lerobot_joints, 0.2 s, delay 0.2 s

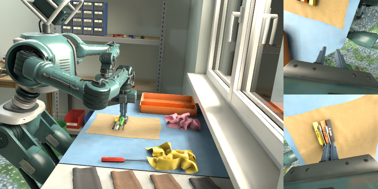R joints 76 23 -82 108 78 -91 -6, 392 -23 787, 1 8 -100, 100 -2 1, 4. L joints 86 54 -92 143 84 -89 0, 273 168 808, 1 0 -100, -100 0 -1, 31. Torso joints 263. Base. Camera 541 -1229 1242, -6 96 -28, 100 7 6
{"right_j1.pos": 75.8, "right_j2.pos": 23.4, "right_j3.pos": -82.3, "right_j4.pos": 107.8, "right_j5.pos": 78.4, "right_j6.pos": -91.1, "right_j7.pos": -6.1, "right_grip.pos": 3, "left_j1.pos": 86.0, "left_j2.pos": 54.1, "left_j3.pos": -91.6, "left_j4.pos": 143.5, "left_j5.pos": 84.1, "left_j6.pos": -88.9, "left_j7.pos": -0.4, "left_grip.pos": 28, "t1.pos": 262.6, "forward.pos": 0.0, "left.pos": 0.0, "turn_left.pos": 0.0}

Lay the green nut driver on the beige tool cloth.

{"right_j1.pos": 75.0, "right_j2.pos": 23.3, "right_j3.pos": -82.5, "right_j4.pos": 107.5, "right_j5.pos": 77.7, "right_j6.pos": -90.1, "right_j7.pos": -6.8, "right_grip.pos": 0, "left_j1.pos": 86.0, "left_j2.pos": 54.1, "left_j3.pos": -91.6, "left_j4.pos": 143.5, "left_j5.pos": 84.1, "left_j6.pos": -88.9, "left_j7.pos": -0.5, "left_grip.pos": 28, "t1.pos": 262.6, "forward.pos": -0.2, "left.pos": 0.1, "turn_left.pos": 0.0}
